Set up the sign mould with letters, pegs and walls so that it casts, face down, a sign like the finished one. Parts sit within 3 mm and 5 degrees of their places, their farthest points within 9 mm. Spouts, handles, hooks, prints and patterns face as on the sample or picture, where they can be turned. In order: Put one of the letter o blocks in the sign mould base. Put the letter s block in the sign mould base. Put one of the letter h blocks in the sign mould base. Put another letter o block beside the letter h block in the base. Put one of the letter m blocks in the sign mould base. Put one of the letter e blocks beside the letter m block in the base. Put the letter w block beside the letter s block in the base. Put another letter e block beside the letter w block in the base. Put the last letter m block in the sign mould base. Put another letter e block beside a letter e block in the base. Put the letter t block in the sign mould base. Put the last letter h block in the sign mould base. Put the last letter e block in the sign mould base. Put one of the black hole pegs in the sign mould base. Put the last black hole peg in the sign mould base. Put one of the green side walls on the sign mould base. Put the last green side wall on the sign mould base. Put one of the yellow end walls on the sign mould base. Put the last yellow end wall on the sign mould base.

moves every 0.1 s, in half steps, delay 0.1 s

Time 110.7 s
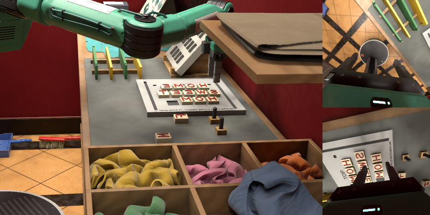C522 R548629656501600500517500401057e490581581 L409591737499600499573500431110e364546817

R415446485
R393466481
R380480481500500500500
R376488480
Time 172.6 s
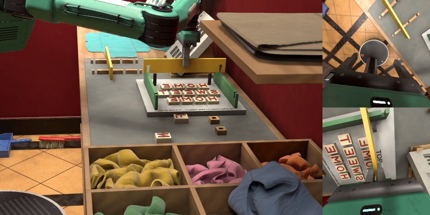C522 R526633694500600500483500599009e501579603 L410591738499600499573500432110e365546817

R493502512
R492502517
R492502517
R492502517
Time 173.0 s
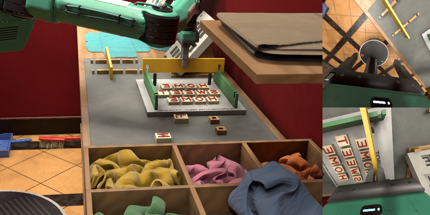C522 R525634696500600500483500599009e501579605 L410591737499600499573500432110e365546817

R492498517
R490496517
R490496517
R490496517
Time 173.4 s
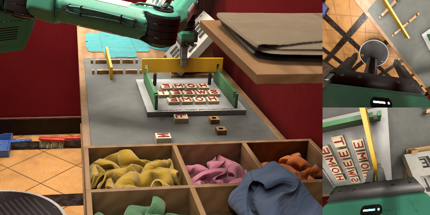C522 R524634699501600500482500598009e502580608 L411591737499600499573500432110e365546817

R492496517
R494502514
R495506510
R495506506
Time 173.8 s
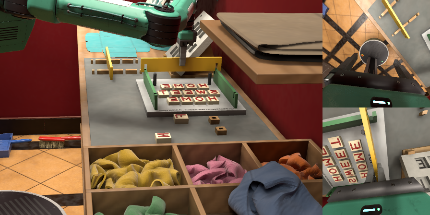C522 R524635702500600500482500598009e502580610 L410591737499600499573500432110e365546817

hold
hold
hold
hold
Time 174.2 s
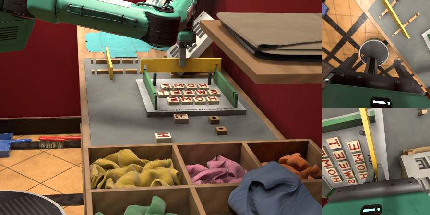C522 R524636703500600500483500599009e502581611 L410591738499600499573500432110e365546817

R498502501500502500500
R499506502498502499500
R498510501496500499500
R498512501496500499500
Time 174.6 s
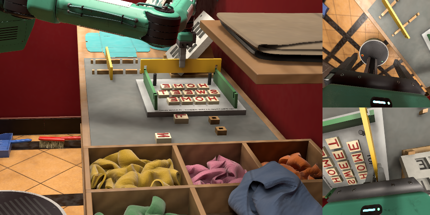C522 R524636703501600499483501599009e502581612 L410591737499600499573500432110e365546817

R500512500496500499500
R501512502496500499500
R498512501
R498512501498500501500
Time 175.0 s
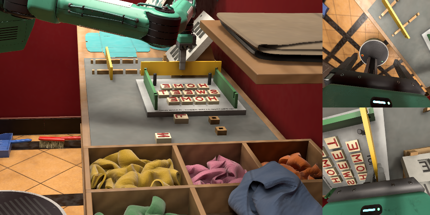C522 R524639703501600496483504599009e502581614 L410591738499600499573500432110e365546817

R498512501
R499508502
R497504505
R496500507
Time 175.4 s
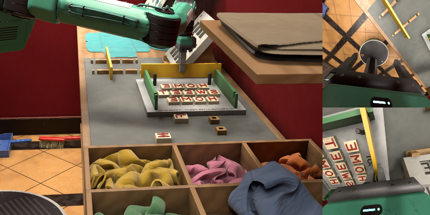C522 R524641704500600495483505598009e502582614 L410591738499600499573500432110e365546817

R495500510
R495500512
R496500514
R495500512504500499500
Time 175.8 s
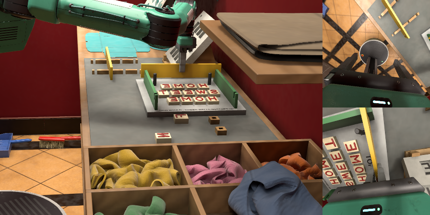C522 R524641704500600494484506599009e502582616 L410591737499600500573500432110e365546817

R495502510506500498500
R496504507506500498500
R497504503506500500500
R496508501508500500500
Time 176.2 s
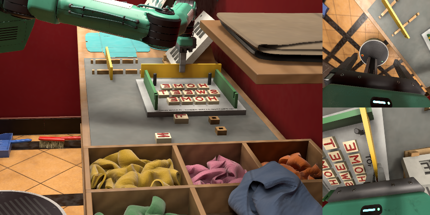C522 R524641704500600496484504599009e502583615 L410591737499600500573500432110e365546817

R496510499
R496510499506500498500
R496508499
R496508499
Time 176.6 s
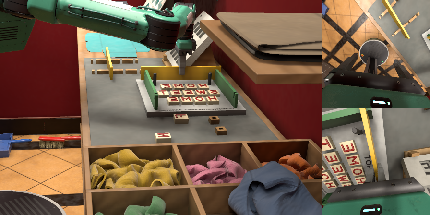C522 R524643704501600501484499599009e502584612 L410591738499600499573500432110e365546817

R498510499
R498512501
R498510499
R498510499
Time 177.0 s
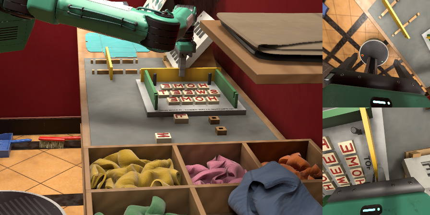C522 R524646704500600501484499599009e502585612 L410591738499600499573500432110e365546817

R498512499
R498512499
R498514499
R498516499
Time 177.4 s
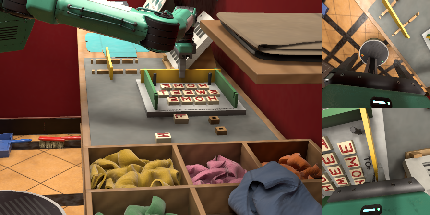C522 R524646704500600501484499599009e502585612 L410591737499600499573500432110e365546817

hold
hold
R500500500
hold
hold
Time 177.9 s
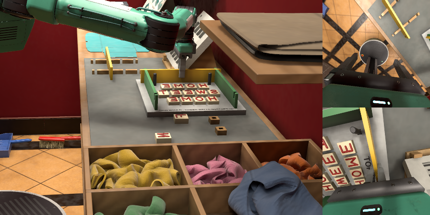C522 R524646704500600501484499599009e502585613 L410591738499600499573500432110e365546817

hold
R498498499
hold
hold
hold
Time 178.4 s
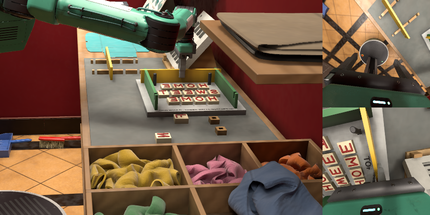C522 R524646704500600501484499599009e502585612 L410591738499600499573500432110e365546817

R498498501500500500521
hold
hold
hold
hold
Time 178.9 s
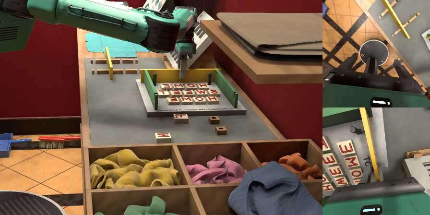C522 R524646704500600501484499599030e502585612 L410591738499600499573500432110e365546817

R498488499
R496474499
R494458502
R489444505500504500500
R466448520500520500500
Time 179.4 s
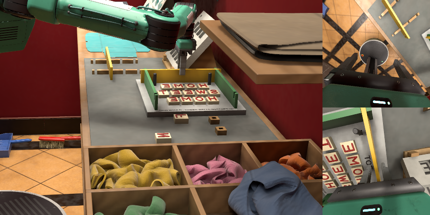C522 R524642704500600501484499599030e502583612 L410591738499600499573500432110e365546817

R437466541498540501500
R413484558498554501500
R403492568500560500500
R399496569500564500500
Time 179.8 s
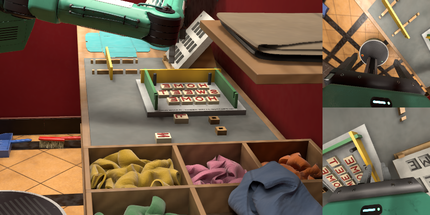C522 R509634714500600500515500599030e503583622 L410591738499600499573500432110e365546817

R397498567500566500500
R397500567500566500500
R397500567500566500500
R399498567500564500500
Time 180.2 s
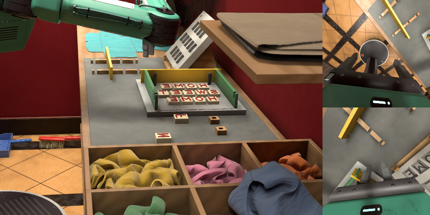C522 R490634727500600500554500584030e502586634 L410591738499600499573500432110e365546817

R397498569500564500500
R399500569500564500500
R400502566500564500500
R414510556502556499500
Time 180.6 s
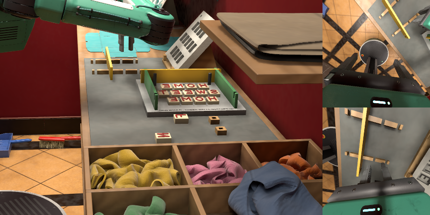C522 R469634742501600500587500549030e498590654 L410591738499600499573500432110e365546817

R430522545502546499500
R455526525501530502500
R482524509
R496516499
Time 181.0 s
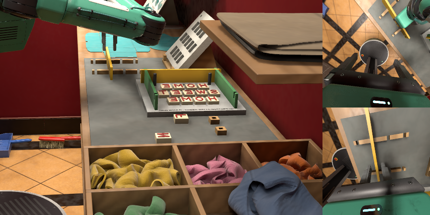C522 R454638752500600500598500518030e492595667 L410591738499600499573500432110e365546817

R499506498502500499500
hold
hold
hold
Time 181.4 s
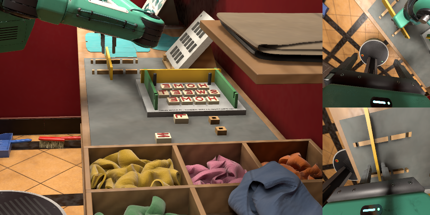C522 R453640752500600501599500517030e491596667 L410591738499600499573500432110e365546817

hold
R501500496
R503500495
hold
hold
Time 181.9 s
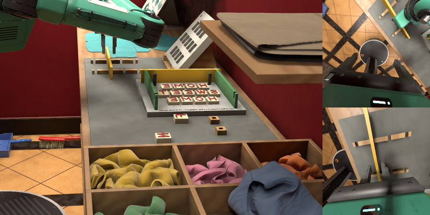C522 R454641752500600501599500517030e492596666 L410591738499600499573500432110e365546817

R499518498
R499538498
R499546498
R499540498500500500470
